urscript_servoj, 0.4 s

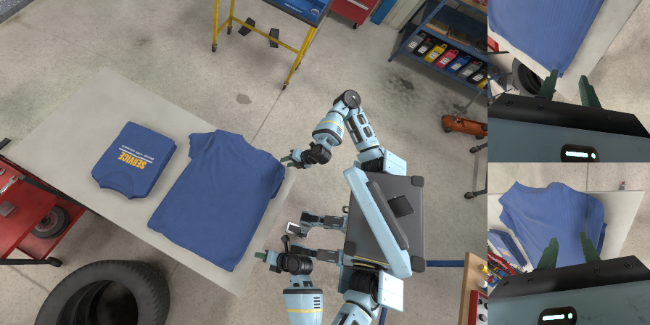R joints 135 55 -101 139 -111 82 -3, 442 -209 963, 47 -1 -88, -88 1 -47, 41. L joints 140 64 -108 140 -111 77 -11, 445 254 964, 49 -1 -87, -87 -2 -49, 41. Torso joints 388. Base. Camera 673 347 2043, -2 -41 -91, -94 -29 15
servoj([2.3486, 0.9635, -1.7700, 2.4296, -1.9352, 1.4301, -0.0573]) # right
rq_move(161) # right
servoj([2.4478, 1.1251, -1.8815, 2.4398, -1.9360, 1.3400, -0.1909]) # left
rq_move(161) # left
set_torso([0.388])
set_base([0.000, 0.000, 0.0000])

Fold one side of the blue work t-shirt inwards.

servoj([2.3484, 0.9629, -1.7702, 2.4282, -1.9348, 1.4301, -0.0580]) # right
servoj([2.4473, 1.1250, -1.8817, 2.4390, -1.9365, 1.3392, -0.1915]) # left
set_base([0.017, 0.059, -0.0669])
